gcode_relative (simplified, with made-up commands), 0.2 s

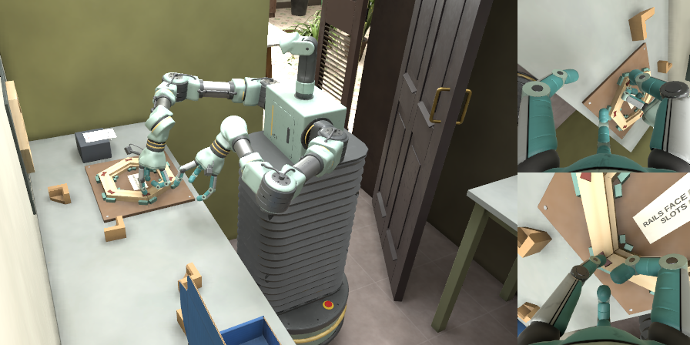R 598 -30 53, 29 10 -95, -90 -30 -31, 12, tips 0 -4 150, 16 9 108, -17 10 108. L 488 97 119, 57 -15 -81, 82 5 57, 83, tips 0 49 146, 43 -25 146, -43 -25 147. Base. Camera 900 1310 1013, -40 -74 -55, -89 45 5

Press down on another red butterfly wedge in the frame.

T1 G91 G1 X10.0 Y-6.3 Z4.6 A0.0 B0.1 C-0.5 S12.1
T1 M100 (thumb) 0.0 2.4 -1.6
T2 G91 G1 X-0.4 Y-0.1 Z0.2 A0.0 B0.0 C0.0 S82.3
